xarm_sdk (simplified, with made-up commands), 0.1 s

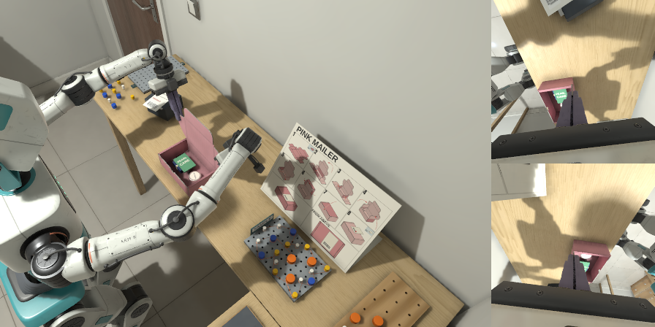R 619 -161 135, -3 49 -87, -100 -2 3, 2. L 622 113 158, -4 -34 -94, 100 -3 -3, 2. Base. Camera 187 -803 1125, 39 47 -79, 77 -64 0
right.set_servo_cartesian([619.5, -161.2, 134.7, 178.0, 29.1, -90.0])
right.set_gripper_position(12)
left.set_servo_cartesian([622.2, 113.5, 158.1, -178.3, 19.8, 88.7])
left.set_gripper_position(12)
base.move(0.0, 0.0, 0.0)

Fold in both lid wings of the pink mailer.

right.set_servo_cartesian([613.9, -160.5, 134.7, 178.8, 28.6, -95.0])
right.set_gripper_position(0)
left.set_servo_cartesian([617.4, 112.3, 158.1, -178.5, 19.6, 94.4])
left.set_gripper_position(0)
